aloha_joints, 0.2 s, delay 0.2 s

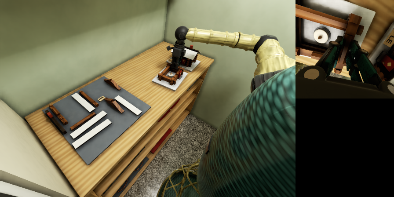R joints 140 97 40 115 -95 -92 23, 526 -613 81, -1 0 -100, -6 -100 0, 19. Torso joints 656. Base. Camera 285 261 639, 33 -61 -73, -87 -50 3
[2.438, 1.698, 0.695, 2.002, -1.665, -1.606, 0.403, 0.17, 0.656, 0.000, 0.000, 0.000]

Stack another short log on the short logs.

[2.435, 1.701, 0.691, 2.003, -1.665, -1.595, 0.394, 0.10, 0.656, 0.000, 0.000, 0.000]
